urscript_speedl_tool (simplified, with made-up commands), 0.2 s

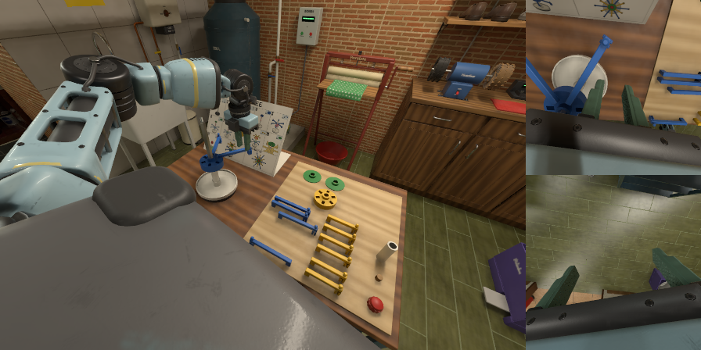R 517 228 -85, 0 100 1, 15 -1 99, 110. L -70 398 575, 1 100 0, 78 -1 -63, 28. Base. Head 39 44. Camera 1425, 0 69 72, 100 0 0

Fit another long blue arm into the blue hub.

right: speedl(in_tool([0.000, 0.000, 0.000, 0.00, 0.00, 0.00]), a=5)
right: rq_move(0)
left: speedl(in_tool([-0.142, 0.177, 0.085, 0.01, -0.01, -1.26]), a=5)
left: rq_move(191)
set_base([0.000, 0.000, 0.00])
set_head([0.00, 0.00])
